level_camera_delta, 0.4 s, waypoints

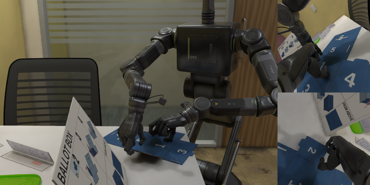R -9 457 839, 16 98 11, -54 18 -82, 24, tips 16 20 107, 17 74 108, 6 44 74, -10 40 66, -21 39 59. L 76 466 943, -45 88 -13, 84 47 26, 28, tips 17 -17 107, 16 -76 108, 6 -44 74, -10 -40 66, -22 -39 60. Base. Camera 483, 0 27 96, 100 0 0

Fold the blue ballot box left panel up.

R504476520493499503497t501503500i500497500r500500499l500500500 L501506499500500500501t500502500i499500500m500500499r500500499l501499500 B500500500
